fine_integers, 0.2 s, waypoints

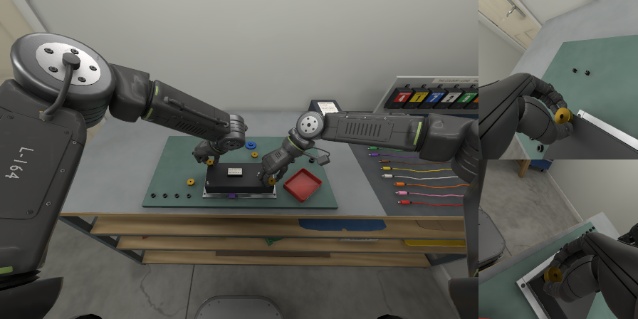R 456 -103 92, 1 -1 -100, -34 94 -1, 19, tips 13 24 104, 20 55 105, 5 55 105, -8 35 47, -18 35 42. L 533 98 92, -1 0 -100, -48 -88 0, 19, tips 13 -23 104, 20 -54 105, 6 -55 105, -8 -35 47, -18 -35 43. Base. Head 0 49. Camera 134 -2 561, 66 0 -75, 0 -100 0
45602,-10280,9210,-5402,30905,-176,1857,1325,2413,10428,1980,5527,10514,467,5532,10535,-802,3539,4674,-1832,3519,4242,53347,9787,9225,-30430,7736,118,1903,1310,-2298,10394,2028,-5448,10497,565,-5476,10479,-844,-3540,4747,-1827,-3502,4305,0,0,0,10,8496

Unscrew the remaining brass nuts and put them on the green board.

45542,-10162,9361,-11231,29316,-56,400,1252,3721,10023,1874,4845,10327,482,4771,10234,-812,3510,4699,-1811,3519,4239,53308,9767,9439,-31268,2177,27,383,1348,-3611,10005,1844,-4722,10286,510,-4830,10275,-851,-3556,4726,-1799,-3504,4302,-4,-7,-5,-3,8496
